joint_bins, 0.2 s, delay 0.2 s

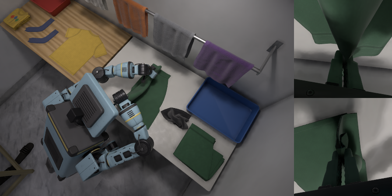R joints 149 22 -76 103 -67 94 -110, 449 -18 174, 3 20 -98, -28 94 18, 7. L joints 139 2 -89 42 71 -75 47, 792 71 97, 54 5 -84, -9 100 0, 5. Torso joints 210. Base. Camera 399 -447 1267, 17 31 -94, 81 -59 -5

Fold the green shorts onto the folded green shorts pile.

128 128 128 128 128 128 128 16 128 128 128 127 128 128 128 14 128 128 128 128
